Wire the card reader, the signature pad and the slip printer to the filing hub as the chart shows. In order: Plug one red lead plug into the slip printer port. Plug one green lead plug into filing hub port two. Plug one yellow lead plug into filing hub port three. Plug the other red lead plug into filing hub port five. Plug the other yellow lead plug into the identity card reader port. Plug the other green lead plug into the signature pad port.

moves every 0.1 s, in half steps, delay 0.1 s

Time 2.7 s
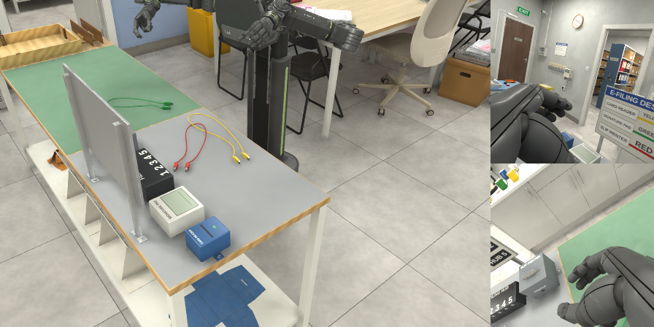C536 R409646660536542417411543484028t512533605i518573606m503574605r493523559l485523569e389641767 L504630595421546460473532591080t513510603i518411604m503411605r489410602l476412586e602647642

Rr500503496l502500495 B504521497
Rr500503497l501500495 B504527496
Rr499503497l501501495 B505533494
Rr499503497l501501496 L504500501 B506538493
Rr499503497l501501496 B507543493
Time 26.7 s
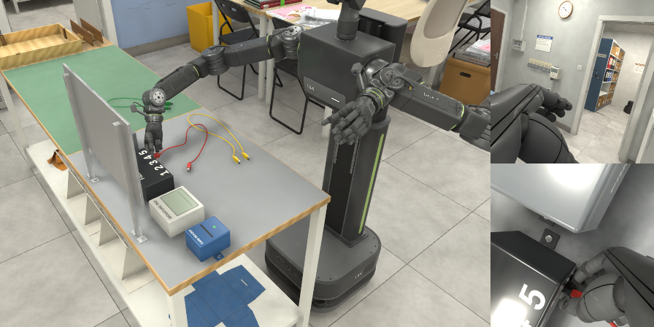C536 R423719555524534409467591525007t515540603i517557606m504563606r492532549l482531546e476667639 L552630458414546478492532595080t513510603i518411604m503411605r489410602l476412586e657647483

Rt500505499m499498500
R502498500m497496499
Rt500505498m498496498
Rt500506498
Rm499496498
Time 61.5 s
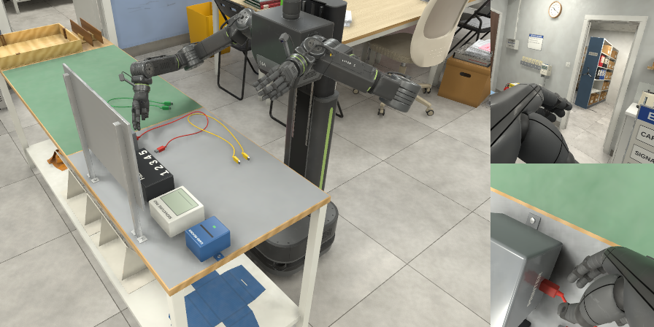C536 R404708596519529406469592523029t512533604i518574606m503576606r492532549l482531546e445686694 L512630508414546478492531595080t513510603i518411604m503411605r489410602l476412586e618648534

hold
R501494504
hold
hold
hold
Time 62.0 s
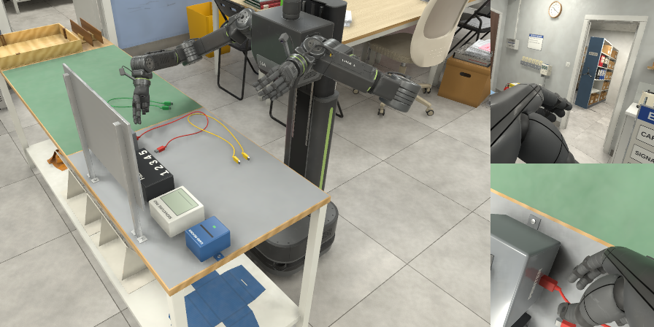C536 R405705598520529406469592523028t512533604i518574606m503574605r492532549l482531546e444684696 L512630508414546478492531595080t513510603i518411604m503411605r489410602l476412586e618647534

R503500509499494504500
R504500515496486510500
R506500525495478517500
R507500534492470521500
R508500540492464525500
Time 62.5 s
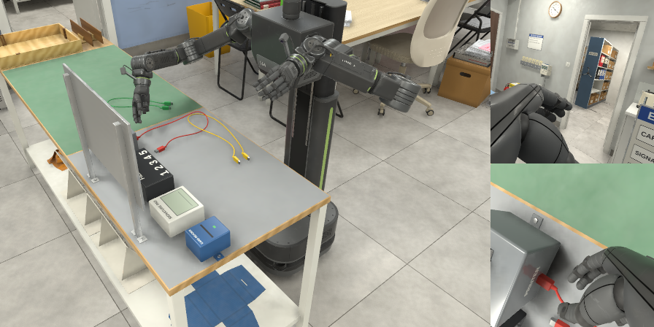C536 R406705601526529408462591518028t512533604i518574606m503574605r492532549l482531546e445684699 L512630508414546478492531595080t513510603i518411604m503411605r489410602l476412586e618648534

R507500544491462527500
R507500544491462529500
R507500544491460529500
R509500542491460527500
R507498542493460527500
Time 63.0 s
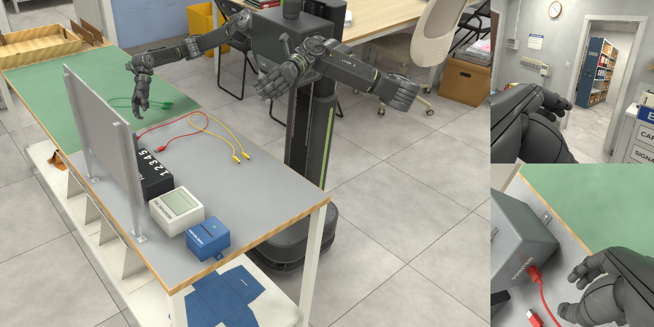C536 R408705610544531416442582499028t512533604i518573606m503574605r492532549l482531546e447683707 L512630508414546478492531595080t513510603i518411604m503411605r489410602l476412586e618648534

R510500540493462527500
R509498542491462529500
R510500540491462529500
R509498542491462531500
R510500540493462531500
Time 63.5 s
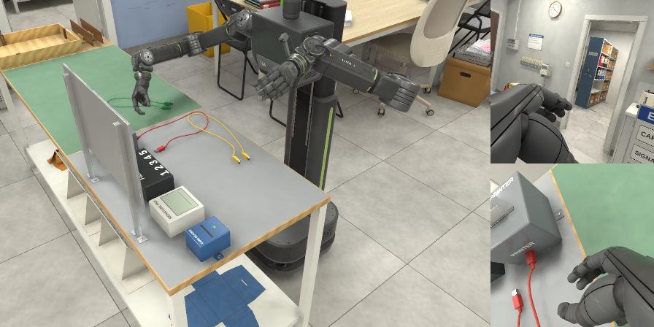C536 R410705618559537428430568477028t512533604i518573606m503574605r492532549l482531546e449681713 L512630508414546478492531595080t513510603i518411604m503411605r489410602l476412586e618647534

R510498540493462531500
R510498540493462531500
R510498540491464531500
R512498540490464533500
R512498538490464533500
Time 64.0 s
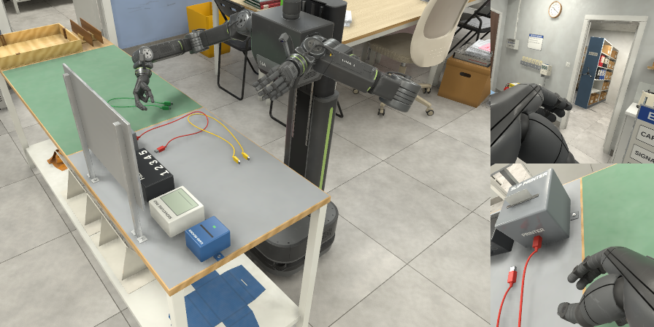C536 R412705627567548443426549454028t512533604i518573606m503574605r492532549l482531546e451680718 L512630508414546478492531595080t513510603i518411604m503411605r489410602l476412586e618647534

R512498538490464533500
R512498538490466533500
R512498538490466533500
R512498538490466535500
R512498538488466535500
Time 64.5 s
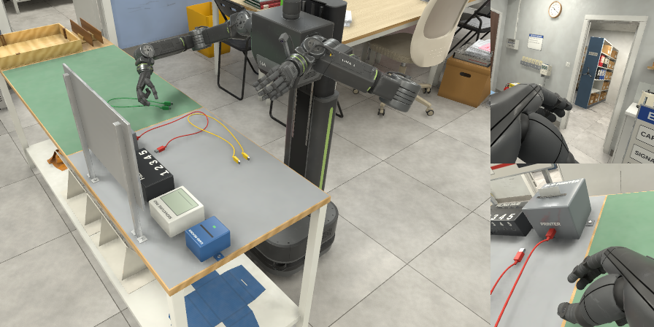C536 R414706635566561456431527433028t512533604i518573606m503574605r492532549l482531546e454678723 L512630508414546478492531595080t513510603i518411604m503411605r489410602l476412586e618647534

R512498538488468535500
R514498539488468535500
R514498537490468535500
R514498537490468535500e514488523
R512498536490468535500
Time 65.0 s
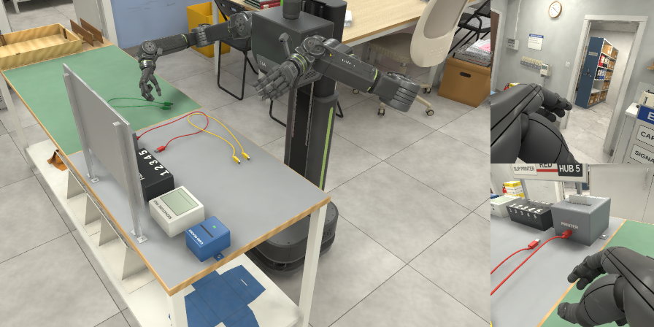C536 R416706643558574465444505417028t512533604i518573606m503574605r492532549l482531546e457677728 L512630508414546478492531595080t513510603i518411604m503411605r489410602l476412586e618647534

R512498538488468535500
R514500539488468535500
R514500539488468535500
R514502539488468535500
R514514537490470533500
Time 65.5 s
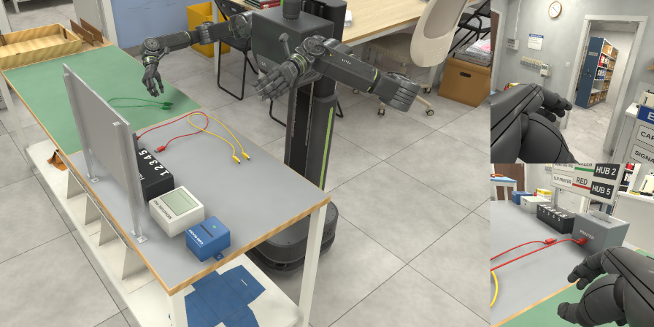C536 R418706651545584470466485407028t512533604i518573606m503574605r492532549l482531546e461676733 L512630508414546478492531595080t513510603i518411604m503411605r489410602l476412586e618647534

R513530533491474531500
R511544522494482521500
R506548513496490512500
R503536505
hold
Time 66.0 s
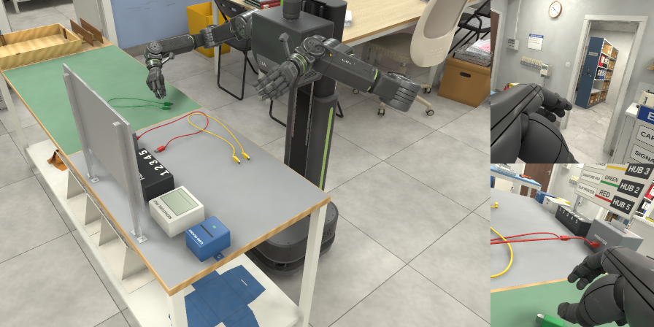C536 R419714657534589471483476404028t512533604i518573606m503574605r492532549l482531546e466680734 L512630508414546478492531595080t513510603i518411604m503411605r489410602l476412586e618647534

hold
hold
hold
R502516500
R502534500
R502548500
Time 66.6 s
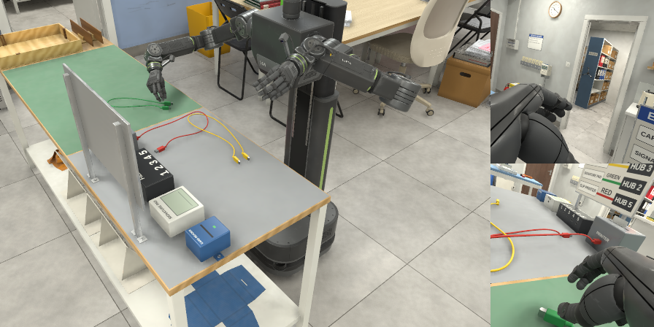C536 R419716657535589471483476404028t512533604i518573606m503574605r492532549l482531546e466682733 L512630508414546478492531595080t513510603i518411604m503411605r489410602l476412586e618647534

R502552500
R502548500
R502540500
R502524500
hold
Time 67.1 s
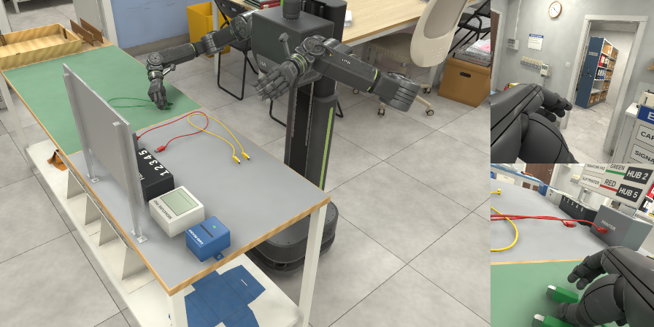C536 R419726656535589471483476405027t513534604i518573606m503574605r492532549l482531546e467686731 L512630508414546478492531595080t513510603i518411604m503411605r489410602l476412586e618647534

Rt499498500
Rt499498500
Rt498498499
Rt498499499
Rt497500499
Rt497492501i500495499m500495500
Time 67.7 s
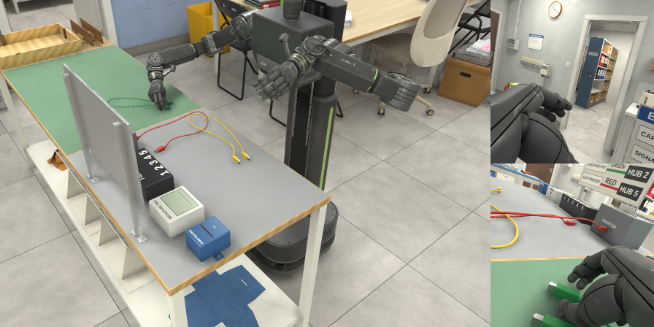C536 R419727657534589471483476404026t514535602i518573606m503574605r492532549l482531546e468687731 L512630508414546478492531595080t513510603i518411604m503411605r489410602l476412586e618647534

Rt499490502i500486500m500489501
Rt501500502i500488501m500489501
Rt503509498i500490500m500489500
Ri500489499m500491499
Rt501507498m501489499
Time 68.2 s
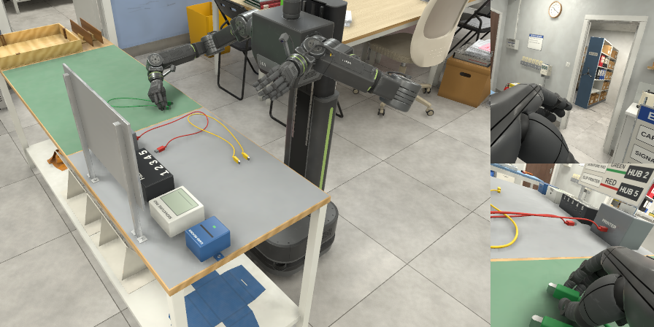C536 R419727656534589471483476404010t515539602i518559606m503563606r492532549l482531546e468687730 L512630508414546477492531595080t513510603i518411604m503411605r489410602l476412586e618647534

Ri500491499m501489499
Rt499505498i499489498m500492499
Rt499507498i499489498m500495500
Rt499508497m499497500
hold
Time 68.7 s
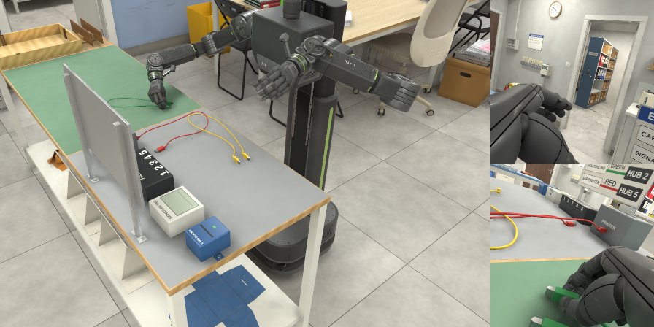C536 R419727656534589471483475405005t514539603i518555606m504558606r492532549l482531546e468687730 L513630508414546478492531595080t513510603i518411604m503411605r489410602l476412586e618647534

Rm500498500
hold
hold
hold
hold
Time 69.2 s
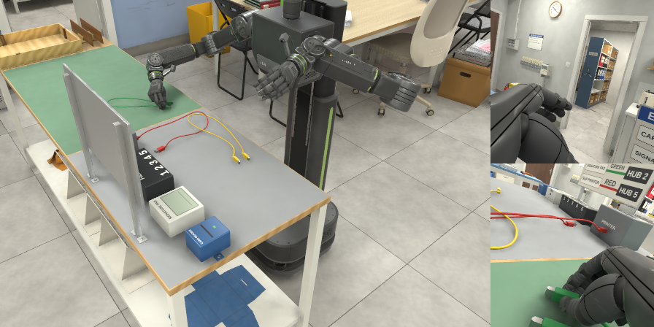C536 R419727656534589471483475405005t514539603i518555607m504558607r492532549l482531546e468687730 L512630508414546478492531595080t513510603i518411604m503411605r489410602l476412586e618647534

R504490501
R504474499503500496500e492480509
R506458491506502491500t501508497m500497500
R507450483506506487500t502508497m500495499
R508458477507506485500m500493499
R505470481505506485500m500493499
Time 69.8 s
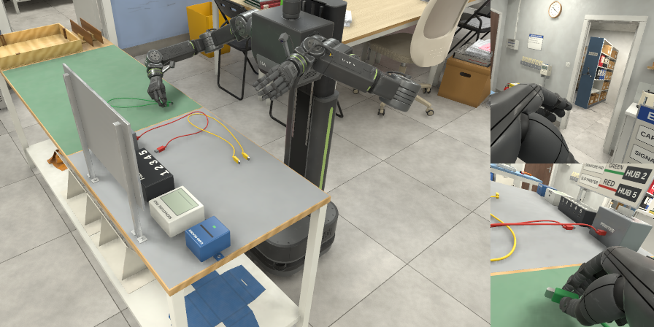C536 R420721655537589473481478404005t514538603i518555606m504557607r492532549l482531546e466684732 L512630508414546477492532595080t513510603i518411604m503411605r489410602l476412586e618647534

R504484487t502509496m500493499
Rt501510496
hold
hold
hold
